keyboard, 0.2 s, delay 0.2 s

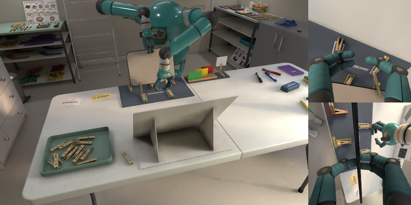R -40 467 1212, 11 94 -33, 23 -34 -91, 1, tips 0 -11 129, 12 7 130, -12 7 131. L 32 646 1064, -7 100 -2, -82 -7 -57, 23, tips 0 21 129, 12 -19 130, -12 -19 130. Base. Camera 1451, -2 57 82, 100 3 0

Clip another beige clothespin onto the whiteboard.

R> f1 w1 x1 L> a38 f6 s7 e5 l1
